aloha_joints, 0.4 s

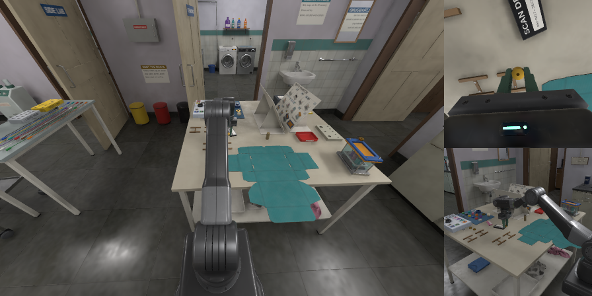R joints 4 69 30 0 80 3, 789 -112 70, 0 0 -100, -11 -99 0, 23. Torso joints 443. Base. Head -4 40. Camera -81 -7 674, 76 -5 -65, -7 -100 0
[0.064, 1.206, 0.529, 0.000, 1.401, 0.046, 0.21, 0.443, 0.000, 0.000, 0.000, -0.070, 0.700]

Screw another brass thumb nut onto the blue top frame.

[0.037, 0.968, 0.869, 0.004, 1.304, -0.585, 0.00, 0.443, 0.000, 0.000, 0.000, -0.068, 0.699]
